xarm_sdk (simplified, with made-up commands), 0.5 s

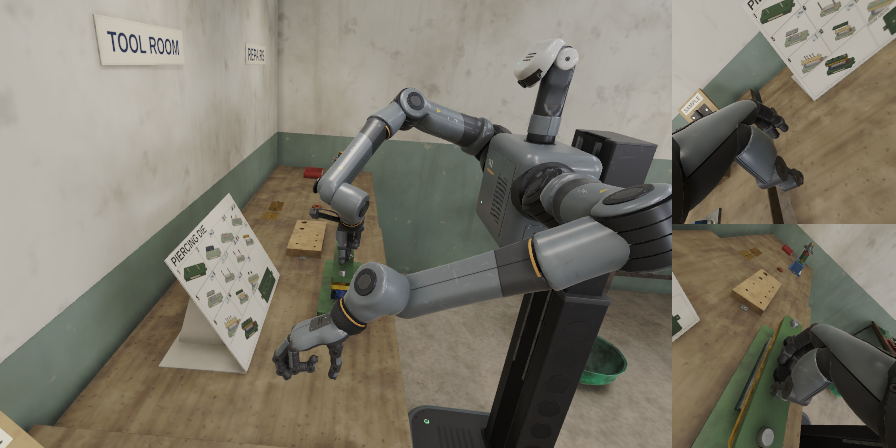R 495 3 140, 3 0 -100, -6 -100 -1, 29, tips 16 24 124, 26 69 124, 6 70 125, -13 40 67. L 520 420 113, 0 0 -100, -100 -4 0, 65, tips 17 -6 123, 27 -87 125, 6 -87 125, -13 -40 66. Base. Camera 451 976 633, 7 -92 -38, -99 -10 6
right.set_servo_cartesian([495.5, 3.0, 139.5, -179.7, -1.5, -3.3])
right.set_gripper_position(260)
right.move_thumb(16.4, 23.8, 123.8)
right.move_index(25.6, 69.4, 124.2)
right.move_middle(5.6, 69.9, 124.7)
right.move_ring(-13.1, 40.2, 66.8)
left.set_servo_cartesian([520.1, 420.4, 112.9, -179.9, 0.2, -87.8])
left.set_gripper_position(575)
left.move_thumb(17.0, -5.8, 123.4)
left.move_index(27.3, -87.4, 124.8)
left.move_middle(5.6, -87.3, 124.8)
left.move_ring(-13.1, -40.2, 66.4)
base.move(0.0, 0.0, 0.0)

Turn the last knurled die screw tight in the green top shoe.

right.set_servo_cartesian([494.6, 4.4, 140.9, -180.3, -1.1, 20.8])
right.move_thumb(16.6, 23.3, 123.5)
right.move_index(25.1, 68.6, 124.2)
right.move_middle(5.6, 70.5, 124.7)
right.move_ring(-13.3, 40.4, 66.5)
left.set_servo_cartesian([520.0, 420.2, 113.1, -179.8, 0.2, -87.8])
left.move_thumb(16.9, -5.9, 123.5)
left.move_index(27.4, -87.2, 124.8)
left.move_middle(5.6, -88.1, 124.1)
left.move_ring(-13.3, -40.2, 66.5)
base.move(-0.1, 0.0, 0.0)
